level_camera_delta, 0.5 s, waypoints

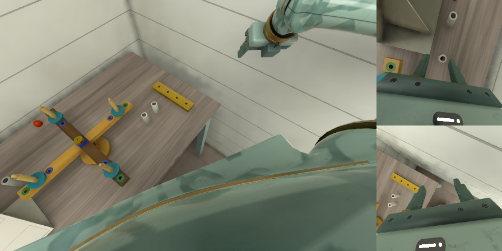R 204 321 427, -3 86 50, 100 1 5, 68. L -633 504 80, -26 89 -37, -81 0 58, 46. Base. Camera 638, 0 89 47, 100 0 0

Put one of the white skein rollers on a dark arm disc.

R500501500499500500500 L479539501495466503500 B500500500
